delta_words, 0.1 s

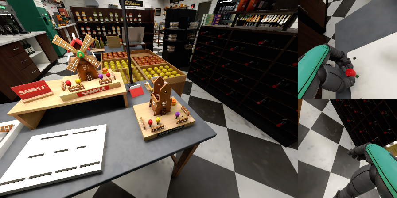R 470 154 150, 0 100 1, 56 -1 83, 96, tips 15 -12 123, 21 106 124, 4 106 125, -13 107 122, -28 104 102. L -796 380 202, 1 100 0, 58 0 -82, 15, tips 15 -32 124, 24 -62 125, 6 -61 125, -10 -40 62, -21 -39 56. Base. Head -4 30. Camera 447, 1 63 77, 100 -1 0

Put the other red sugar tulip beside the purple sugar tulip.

R right 0 L right 0 close 15t501491498i499505498m500504498r500500497l501500498
